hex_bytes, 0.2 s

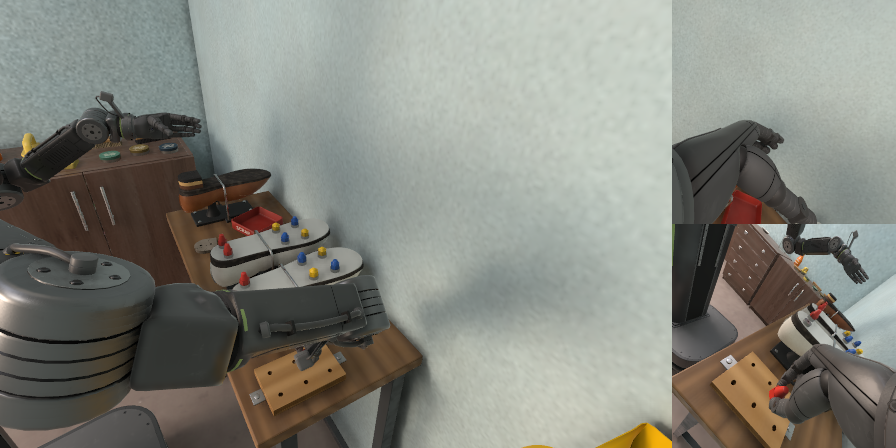R -34 505 400, 0 100 1, -63 0 78, 5, tips 13 27 104, 14 51 105, 5 36 59, -8 34 53, -18 33 48. L -368 291 900, 93 9 -36, -36 -2 -93, 81, tips 13 10 103, 18 -89 104, 3 -89 105, -11 -90 102, -24 -88 86. Base. Camera 592, 2 53 85, 100 -3 0

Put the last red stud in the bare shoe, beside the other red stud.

7FE86B66581580363DFFF8008008008008008008008007F38017FF7EE800800800800800800800800800000800800800800800800800800800800800800800800800800800800
